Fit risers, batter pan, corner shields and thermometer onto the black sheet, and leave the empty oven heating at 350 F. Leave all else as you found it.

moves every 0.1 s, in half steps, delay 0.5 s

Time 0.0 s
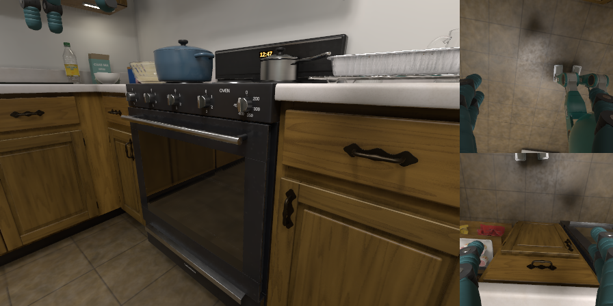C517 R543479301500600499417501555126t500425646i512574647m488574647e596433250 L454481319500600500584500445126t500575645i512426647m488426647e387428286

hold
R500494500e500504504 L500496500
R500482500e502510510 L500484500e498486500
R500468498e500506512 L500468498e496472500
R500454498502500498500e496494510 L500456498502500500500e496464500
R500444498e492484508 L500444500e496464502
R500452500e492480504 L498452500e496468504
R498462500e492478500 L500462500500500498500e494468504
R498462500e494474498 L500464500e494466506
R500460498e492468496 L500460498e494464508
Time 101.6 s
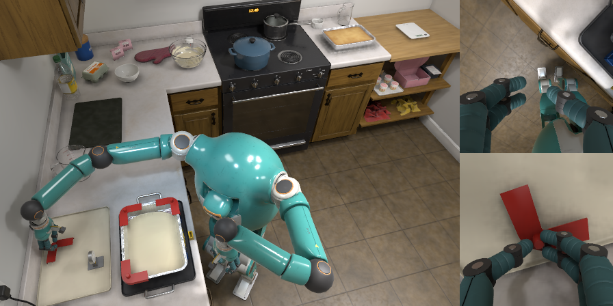C548 R324812400493600498496498400009t500487644i512513646m488514646e373750461 L497784366499600499420500560025t500521646i512480646m488480647e564742340

R499500498t500506500i500496500m500494500
R499500498t500501500m500494500
Rt500504498i500496498m500497498
Rt500509496i500493497m500494497
Rt500513494i500491496m500493496
Rt500510496i500493498m500495498
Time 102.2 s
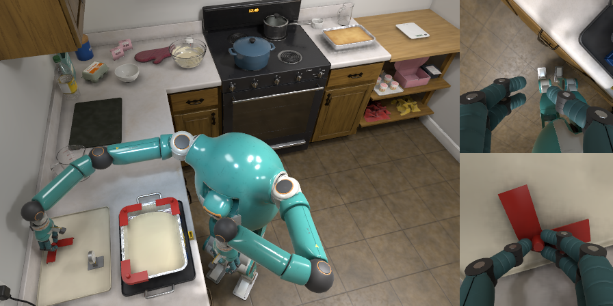C548 R324813400493600498496498400008t500487646i512513647m488512647e373751461 L497784366499600499420500560025t500521646i512480646m488480647e564742340

Ri500492497m500495498
hold
R500494500t500510496i500491497m500494498
R500470500e502478499
R500438500m500494497
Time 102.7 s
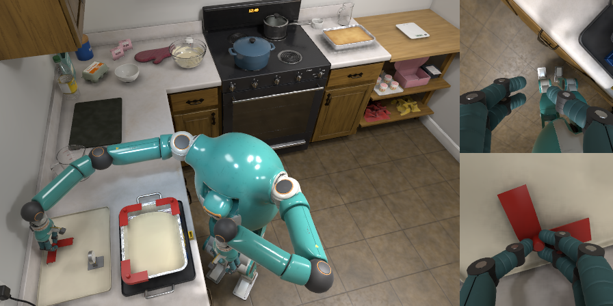C548 R324813400493600498497498400004t500489645i512511646m488508646e373751460 L497784366499600499420500560025t500521646i512480646m488480647e564742340

R501410502t500510495i500491496
R507402500500496500500m500493497
R529412494500480500500t500511495i500490496
R556432485502462499500
R579462481502448499500
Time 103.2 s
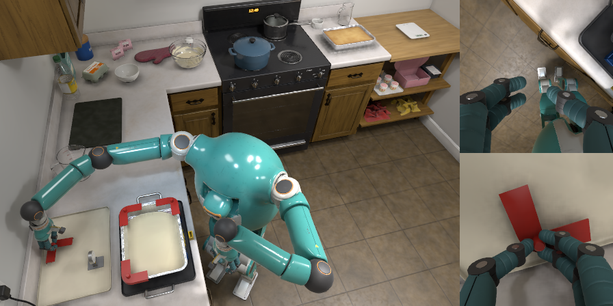C548 R324810400493600498497498400003t500490645i512511647m488508646e373749460 L497784366499600499420500560025t500521646i512480646m488480647e564742340

R592486478500440500500
R598500477500436500500t500512495i500489496m500492497e496490525
R597500475502436499500e501490513
R597500475502436499500e500494504
R597500475502436499500
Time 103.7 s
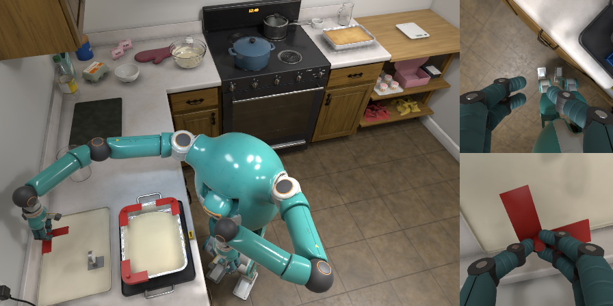C548 R330788398493600497511498401003t500490645i512511646m488508646e374739462 L497784366499600499420500560025t500521646i512480646m488480647e564742340

R595502476502438499500
R597496475499438498500
R597500475499436498500
R597502475502436499500
R597500475502436499500e509498464
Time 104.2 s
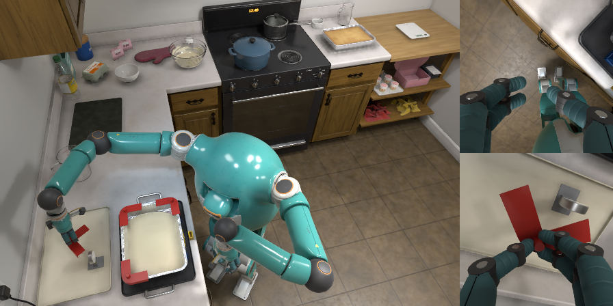C548 R355786392495600495564499423003t500490645i512511647m488508646e373737468 L497784366499600499420500560025t500521646i512480646m488480647e564742340

R597500475500436500500e512496461
R595500476500438500500
R597502475502436499500
R595498476502438499500
R597500475501436497500
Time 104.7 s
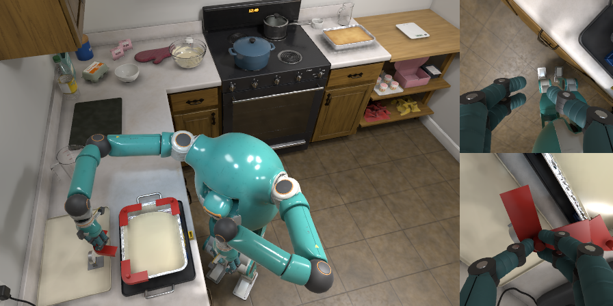C548 R382786386499600494596499472003t500490645i512511647m488508646e374738463 L497784367499600499420500560025t500521646i512480646m488480647e564742340

R597500475501436497500e527502440
R597500475500436500500e532498437
R597500475500438500500e538500435
R597502475502438499500
R597498475501438497500
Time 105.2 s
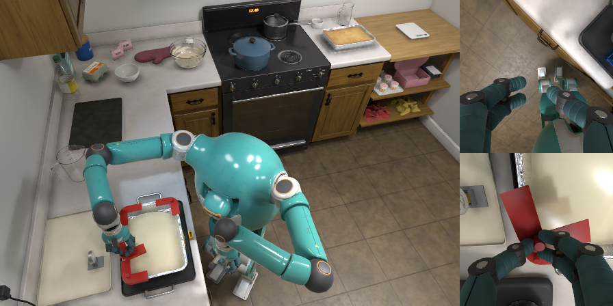C548 R408786379503600495595499531003t500490645i512511647m488508646e378738450 L497784366499600499420500560025t500521646i512480646m488480647e564742340

R598502477501436497500
R595500476500436500500
R593500477500440500500
R579500481500450500500e555496451
R559500486500462500500e542494466
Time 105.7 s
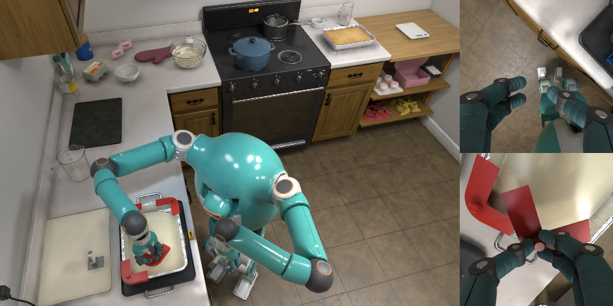C548 R434786373506600499562497579003t500490645i512511647m488508646e387739433 L497784366499600499420500560025t500521646i512480646m488480647e565742340

R530500492499478498500
R510498497
R500500500
hold
R498502504501500502500
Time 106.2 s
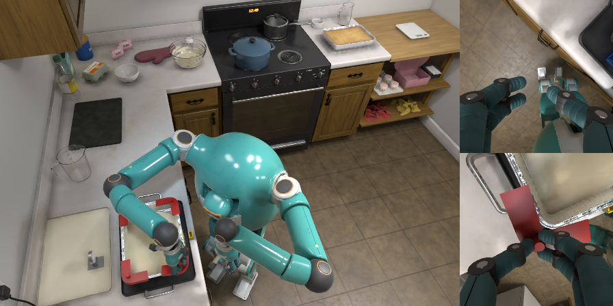C548 R459786367506600503510496599003t500490645i512511647m488508646e403740417 L497784366499600499420500560025t500521646i512480646m488480647e564742340

R484518521502500503500
R473536537504498507500
R475546536
R484544524502498503500
R489530513502500503500
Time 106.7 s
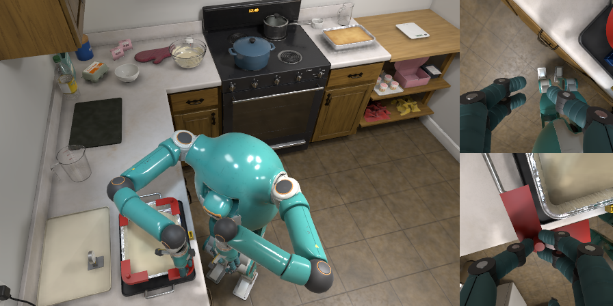C548 R463786366506600504500496600003t500490645i512511647m488508646e405740414 L497784367499600499420500560025t500521646i512480646m488480647e564742340

R492516507
R493508504
R494508501
R496512500
R498514501i500488495m500493498
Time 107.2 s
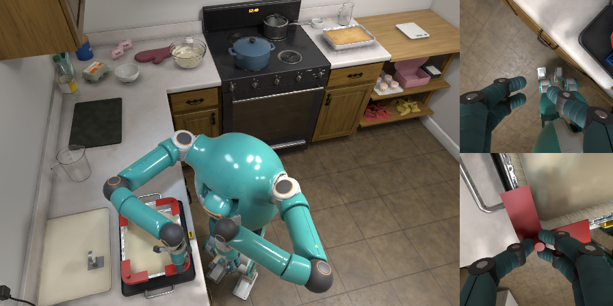C548 R458795373503600506499494600003t500490645i512511647m488508646e400744418 L497784367499600499420500560025t500521646i512480646m488480647e564742340

hold
R500502500
hold
hold
Rt500506498i500494498m500497499 Lt500501500i500499500m500499500
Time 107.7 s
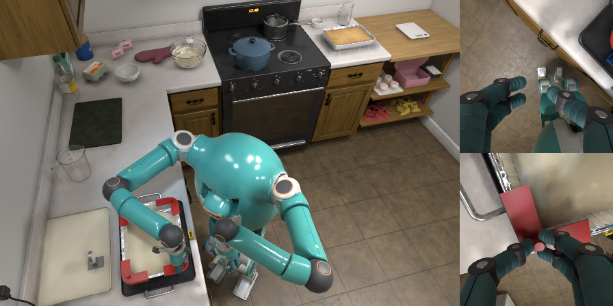C548 R456799374502600506500494600003t500490645i512511647m488508646e399746419 L497784366499600499420500560025t500521646i512480646m488480647e564742340

R500500500t500499500i500499500m500499500
Rt500498500i500501500m500502500
Rt500497500i500503500m500503500 Lm500499500
Rt500497500i500504500m500504500
R500496500t500492500i500508500m500510500
R500468500t500490500i500509499m500512499
R498438501500502500500i500505500m500508500e503460505
R491430501500514500500t500497500m500503500
R480442502501530502500
R467470503504546502500t500501500i500499500
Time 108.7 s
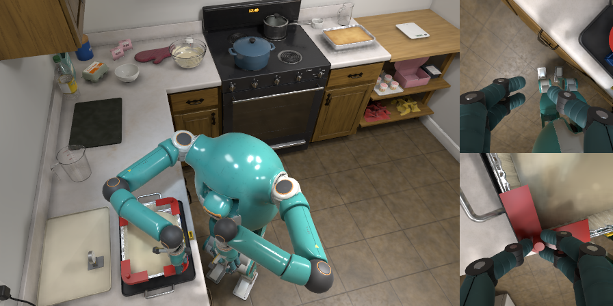C548 R456799374502600506500494600008t500487645i512514647m488511647e399746419 L497784366499600499420500560026t500522646i512479646m488479647e564742340

R459488501502558503500
R455500503503564505500
R456502505503566505500e479488524
R456502505503566505500
R455502503503566505500
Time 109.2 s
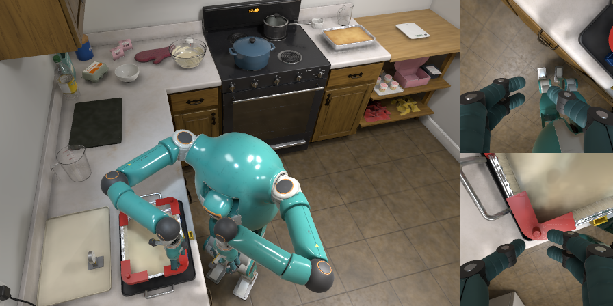C548 R454786374502600506511493599025t500478645i512521647m488520646e398739420 L497784367499600499420500560027t500522646i512479646m488479647e564742340

R455502503503566505500
R455502503503566505500
R455502503501566506500
R455502503501566506500e485488523
R455502503503566505500e487486522
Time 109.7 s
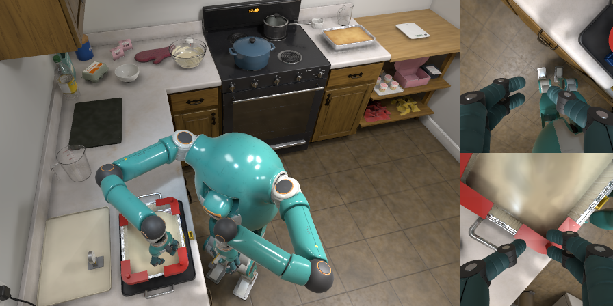C548 R442785375501600508564493577024t500479645i512520647m488520646e393736426 L497784366499600499420500560027t500522646i512479646m488479647e564742340

R456500505502566508500
R456500505502564508500
R457502502501564509500
R455504503501566509500
R455502503501566509500
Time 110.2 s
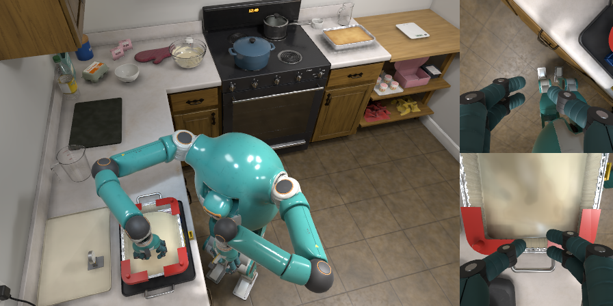C548 R430786376501600509597496525024t500479645i512520647m488520646e388735432 L497784366499600499420500560027t500522646i512479646m488479647e564742340

R455500503501566509500e494488517
R455502503502564511500
R457500502500564512500
R456504505500564512500
R456502505500564512500
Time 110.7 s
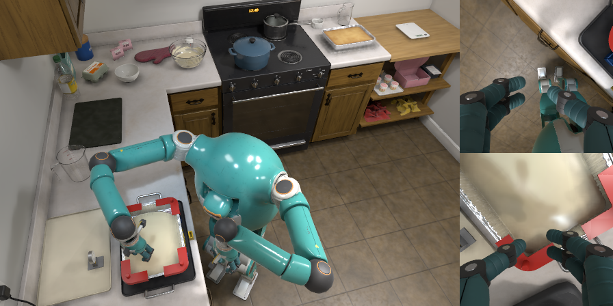C548 R419786377500599511594504465024t500479645i512520647m488520646e385733438 L497784366499600499420500560027t500522646i512479646m488479647e564742340

R455502503501566513500
R457502502502564515500e502490503
R457500502502564515500e502488503
R457500502500564516500
R456502505500564516500
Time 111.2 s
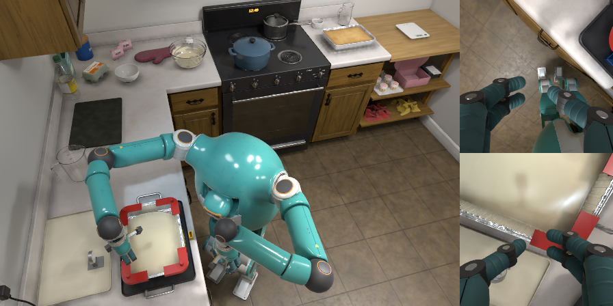C548 R407786378497599512556512418024t500479645i512520647m488520646e384731441 L497784366499600499420500560027t500522646i512479646m488479647e565742340

R457500502500564516500
R457502502502564515500
R457502502503564517500
R455502503501564518500e507496491
R455502503501564518500e508496490
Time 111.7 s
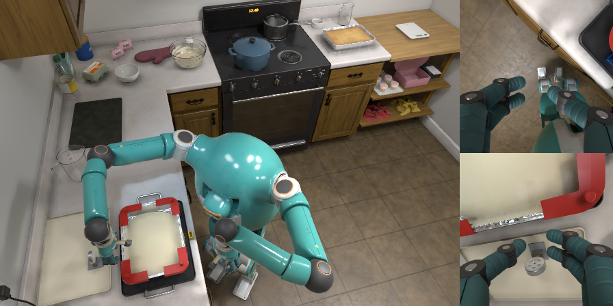C548 R395787379492598517498517401024t500479645i512520647m488520646e384730442 L497784366499600499420500560027t500522646i512479646m488479647e564742340

R457502502500562516500e507500489
R457504502502564515500
R458502504502562515500
R463502504501552513500
R472502503502538511500
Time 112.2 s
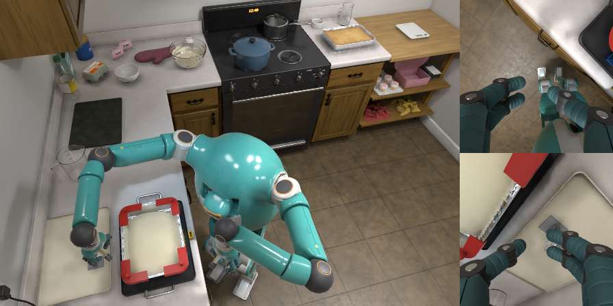C548 R383787380489596524440513421024t500479645i512520647m488520646e385730440 L497784366499600499420500560027t500522646i512479646m488479647e564742340

R485500502501520506500
R497500499499506503500
hold
hold
R498520501
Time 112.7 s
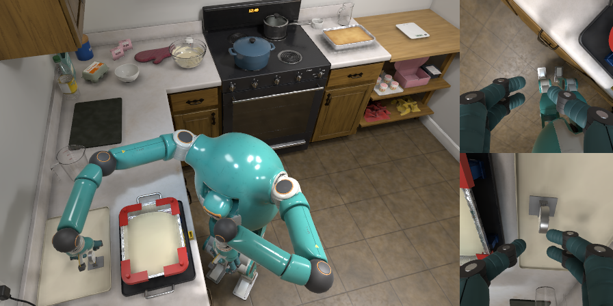C548 R371788381491594532406503466024t500479645i512520647m488520646e387731437 L497784366499600499420500560027t500522646i512479646m488479647e564742340

R496542500
R496552500503500501500
R499548498
R500542500e499512498
R500534500
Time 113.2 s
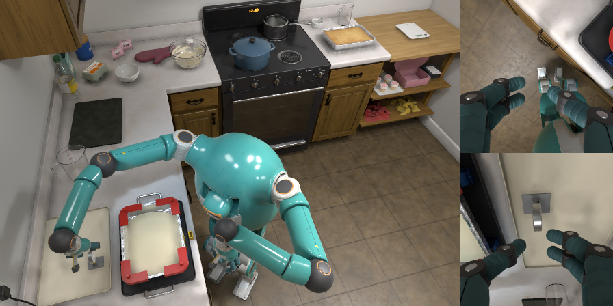C548 R370788381491594533403500474024t500479645i512520647m488520646e387732436 L497784366499600499420500560027t500522646i512479646m488479647e564742340

R501518502
hold
hold
hold
Rt500505500i500494499m500496500 L513500490
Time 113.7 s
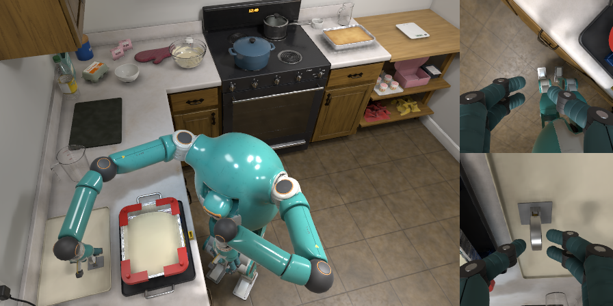C548 R369800381491594534403500474024t500479645i512520647m488520646e386737435 L497784366499600499420500560027t500522646i512479646m488479647e564742340

L526500482
Rt500505500i500494500m500495500 L533500481
Rt500505500i500495500m500495500 L528500484
Rt500505500i500496500m500495500 L515500491
Rt500505500i500499500m500495500
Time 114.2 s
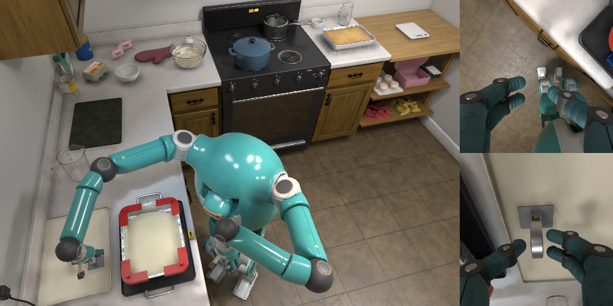C548 R369802381491594534403500474024t500479645i512520647m488520646e386737435 L497784366499600499420500560027t500522646i512479646m488479647e564742340

Rt500502499i500498499m500499499
Rt500507497i500494498m500495498
Rt500511495i500490496m500492496
Rt500513494i500489496m500490496
Ri500489496
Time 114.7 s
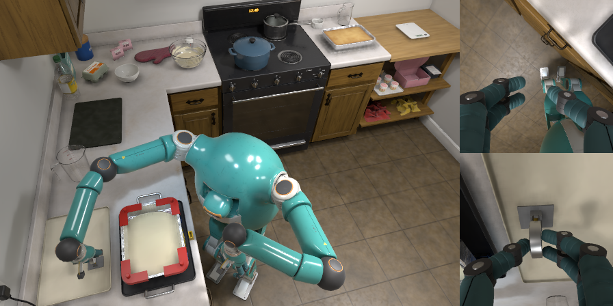C548 R369802381491594534403500474011t500485646i512514647m488514647e386737435 L503784362499600499420499560027t500522646i512479646m488479647e573742342

R500496500
R500480500
R500460500
R500442500
R502432499
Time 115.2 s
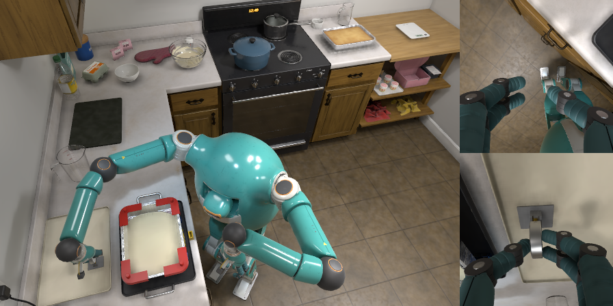C548 R369802381491594534403500474009t500487645i512513647m488513646e386737435 L503784362499600499420500560027t500522646i512479646m488479647e573742342

R506420499500498500500
R518412499e516454500
R549430496500496500500e520446502
R579460493500494500500e519456500
R597484491500490500500e521460499
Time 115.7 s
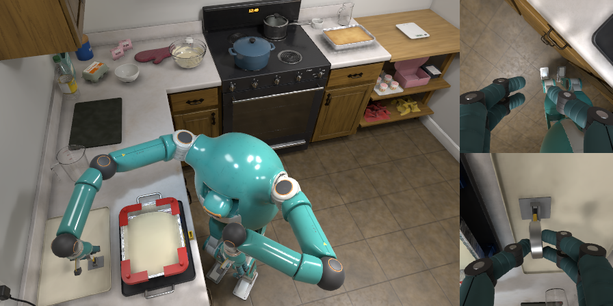C548 R369793381491594533403500474009t500487645i512513647m488513646e386734435 L503784362499600499420500560027t500522646i512479646m488479647e573742342

R602500491500490500500e521468492 L500502500
R604504492502492499500e522478487
R604504492501492497500
R606500491499492498500
R604502492500492500500
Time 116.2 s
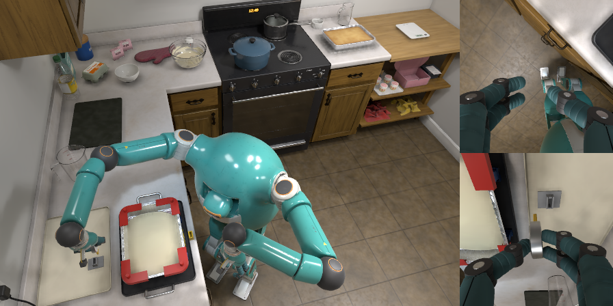C548 R381776380489594533404499470009t500487645i512513647m488513646e390723436 L503784362499600499420500560027t500522646i512479646m488479647e573742342

R604502492500492500500
R603504490499492498500e539490468
R603504490499490498500e545488466
R604502492500490500500e550490463
R603502493502492499500e552496462
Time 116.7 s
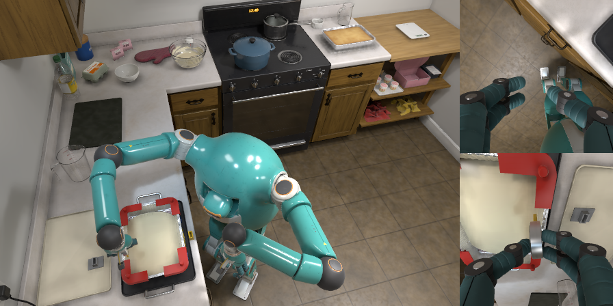C548 R409777378487594532407500463009t500487645i512513647m488513646e396717432 L503784363499600499420500560027t500522646i512479646m488479647e573742342

R600504492501492497500e553498464
R582500493499494498500
R561502497500494500500
R533502497
hold
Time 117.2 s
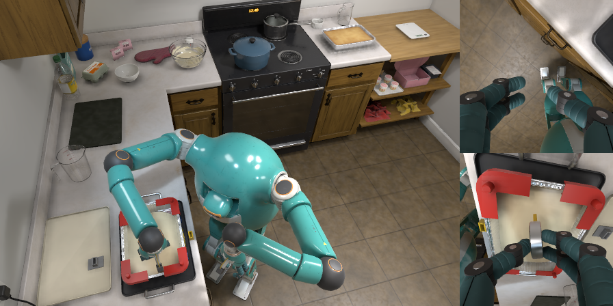C548 R437778376484594531411499455009t500487645i512513647m488513646e408714423 L503784363499600499420500560027t500522646i512479646m488479647e573742342

hold
R498500501
B499500499
B491503490
B478508474
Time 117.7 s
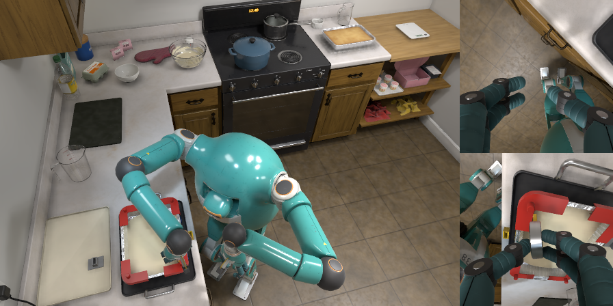C548 R454778374483594530413500450009t500487645i512513647m488513646e419714416 L503784362499600499420500560027t500522646i512479646m488479647e573742342

B464514457
B454518445
B449520440
B452519443
B460516452
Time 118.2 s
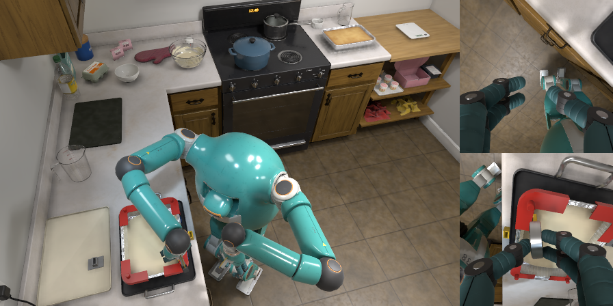C548 R453779376484594531412500452009t500487645i512513647m488513646e419714418 L502784363499600499421500561027t500522646i512479646m488479647e573742342

B474510468
B489504486
hold
hold
hold
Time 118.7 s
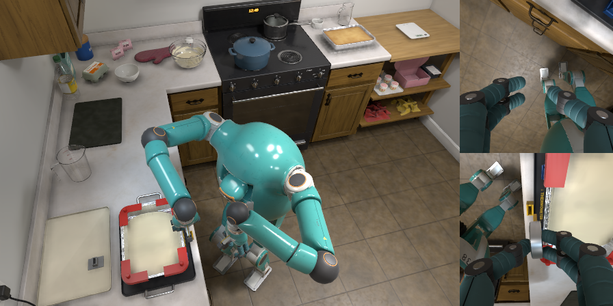C548 R460778405490594533404500471009t500487645i512513647m488513646e433714450 L506784383498600499435500576027t500522646i512479646m488479647e569742346

hold
hold
hold
hold
hold
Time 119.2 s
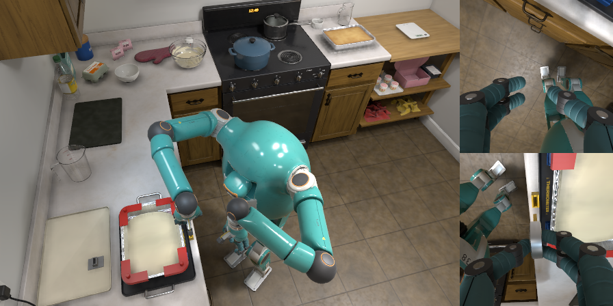C548 R461778409491594533403500475009t500487645i512513647m488513646e438714459 L506784385499600500438500578027t500522646i512479646m488479647e568742347

hold
R501522504500500503500
R499546507499500504500
R497566509499500504500
R497572506499502504500
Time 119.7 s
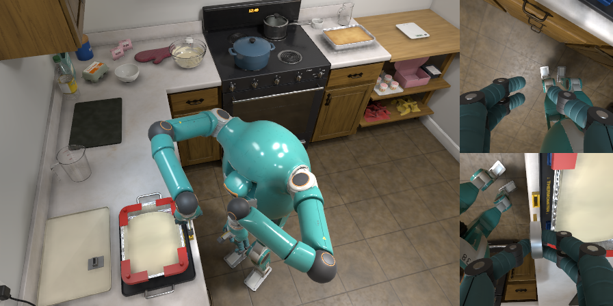C548 R461778409491594533403500475009t500487645i512513647m488513646e438714459 L506784385499600499438500578027t500522646i512479646m488479647e568742347

R500564503
R501548501
R500526500
hold
hold
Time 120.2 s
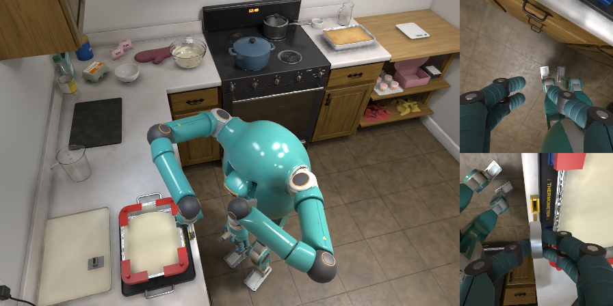C548 R461789411488594533403497475009t500487645i512513647m488513646e437718458 L506784385499600499438500578027t500522646i512479646m488479647e569742347

hold
R499500499
R497502497
R497506500
R499510501
R500512500e503500497
R501512499
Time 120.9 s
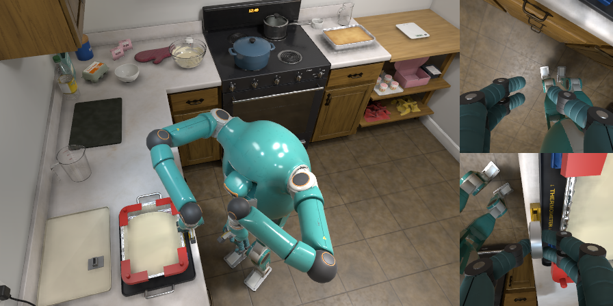C548 R461797411488594533403496475009t500487645i512513647m488513646e435723456 L506784385498600499438500578027t500522646i512479646m488479647e568742347

R501510499
R500512500
R500512500
R500512500
R500510500
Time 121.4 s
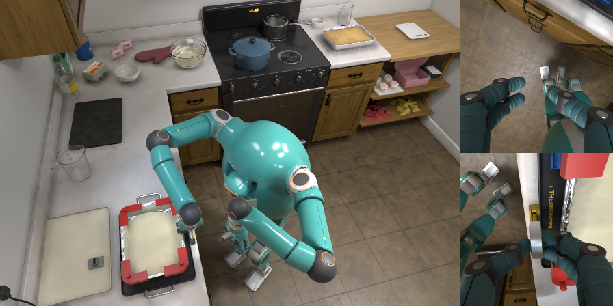C548 R461799411488594533403496475009t500487645i512513647m488513646e435723456 L506784385499600499438500578027t500522646i512479646m488479647e568742347

R500510500
R500510500
hold
Rt500511496i500488496
R500500500
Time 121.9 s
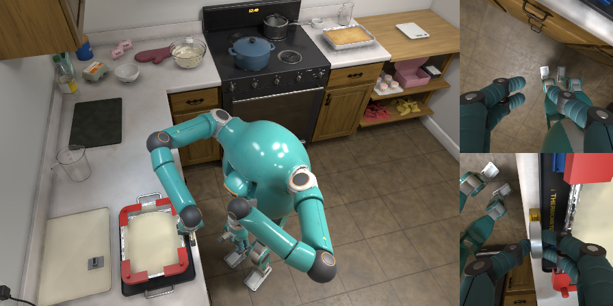C548 R461802411488594533403496475009t500487645i512513647m488513646e435725455 L506784385499600499438500578027t500522646i512479646m488479647e568742347

hold
hold
hold
hold
hold
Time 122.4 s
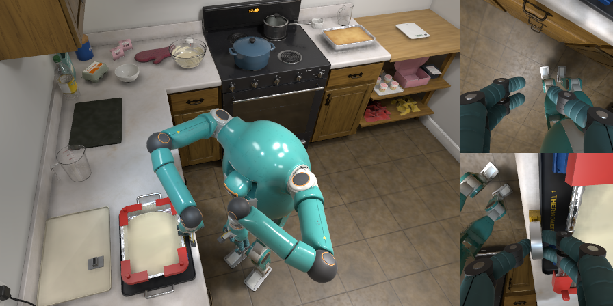C548 R461803411488594532403496475009t500487645i512513647m488513646e435725455 L506784385499600499438500578027t500522646i512479646m488479647e569742347

Rt500506498i500494498m500495499
R500500500t500501500i500499500m500499500
Rt500498500i500502500m500502500
Rt500497500i500503500m500503500
Rt500496500i500504500m500504500
R500494500t500496500i500505500m500504500
R499468501i500505500
R496444501500496500500
R486440509500482503500i500501500
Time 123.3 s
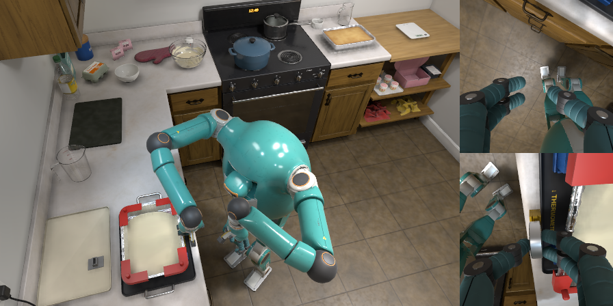C548 R461803411488594533403496475012t500485646i512514647m488515646e435725455 L506784385499600499438500578027t500522646i512479646m488479647e568742347

R472450517501466504500
R458468526503452506500 L500500500
R451484530504442507500e478480537
R447492532504438507500e476482541
R447492532506438506500
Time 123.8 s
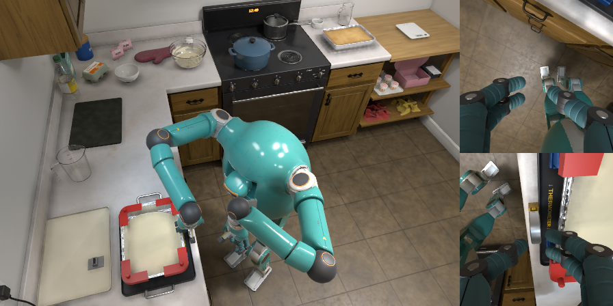C548 R460795411487594532404496473022t500480646i512519647m488519646e435722457 L506784385498600499438500578027t500522646i512479646m488479647e568742347

R447492532506438506500
R445494533506436508500
R445492533506436508500
R445490533504438507500
R445492533504438507500e470494580
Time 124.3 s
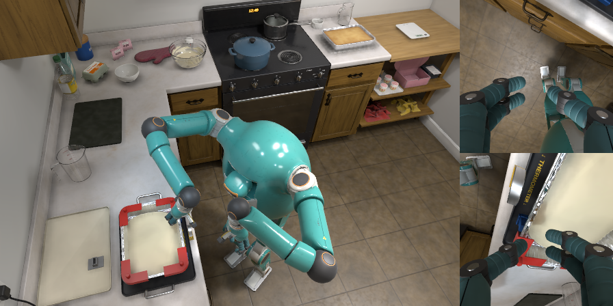C548 R448788418468592523428493430022t500480646i512519647m488519646e431716466 L506784385498600499438500578027t500522646i512479646m488479647e569742347

R445492533506438508500e473492588
R445492533506438508500
R444490535504438507500
R444492535506438506500
R444490535506436508500
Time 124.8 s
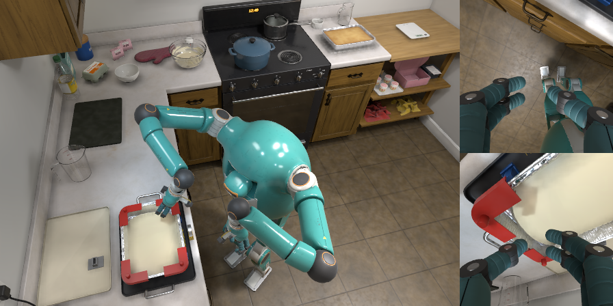C548 R433786427454589504480494402022t500480646i512519647m488519646e421714483 L506784385498600499438499578027t500522646i512479646m488479647e569742347

R444492535506436508500
R445492533506440508500
R454492527504450507500
R463494520503462506500
R479498510503478503500
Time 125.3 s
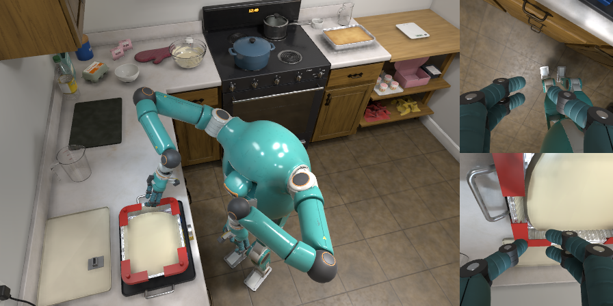C548 R418784435454586480537499407022t500480646i512519647m488519646e414716510 L506784385498600499438499578027t500522646i512479646m488479647e569742347

hold
hold
hold
hold
B498499497
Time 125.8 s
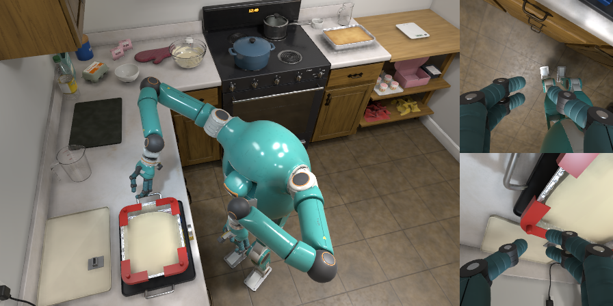C548 R406782442462585463574504433022t500480646i512519647m488519646e416722535 L506784385498600499438499578027t500522646i512479646m488479647e569742347

B493497491
B488495483
B483494477
R502498504 B478492470
B473490464
B468489458
